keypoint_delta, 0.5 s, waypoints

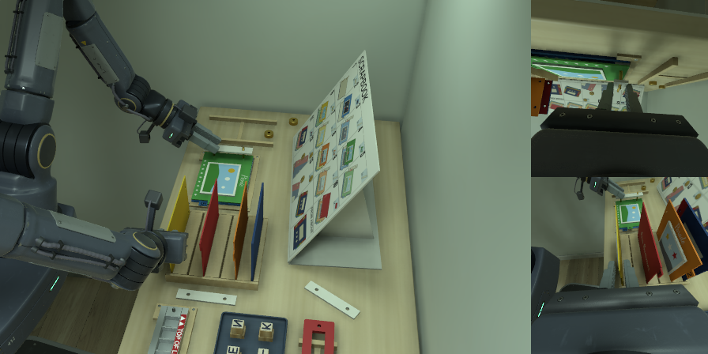R -171 849 795, 9 60 80, 99 0 -11, 15. L -107 917 1160, 82 57 -8, 10 0 100, 21. Base. Camera 966, 1 66 75, 100 -2 0

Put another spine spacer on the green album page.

R501500500499500500499500500 L499520500499500479503500521 B500500500
